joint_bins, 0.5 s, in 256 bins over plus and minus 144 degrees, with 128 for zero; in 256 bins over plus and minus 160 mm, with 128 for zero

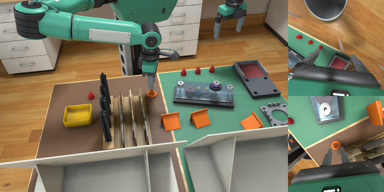R joints 102 44 -108 117 -87 77 17, 503 -180 63, 0 0 -100, 82 -58 0, 28. L joints 91 54 -80 126 97 -98 73, 451 217 153, 0 0 -100, 0 100 0, 110. Torso joints 520. Camera 1158 -494 673, -67 29 -68, 43 90 -5

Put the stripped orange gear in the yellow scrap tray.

126 128 126 128 126 126 128 66 128 128 128 128 128 128 128 255 131
